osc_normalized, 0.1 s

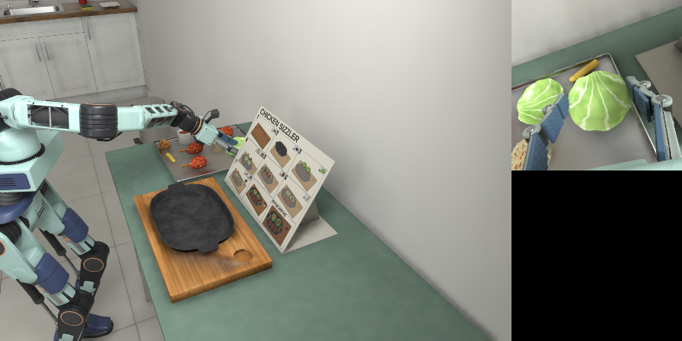R 718 193 62, 75 21 -62, 27 -96 0, 88. Base. Camera 696 -1159 807, 6 85 -53, 100 -7 -1

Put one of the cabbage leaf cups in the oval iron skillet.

[-0.076, -0.091, 0.059, 0.003, 0.000, -0.017, -0.24, 0.000, 0.000, 0.000]
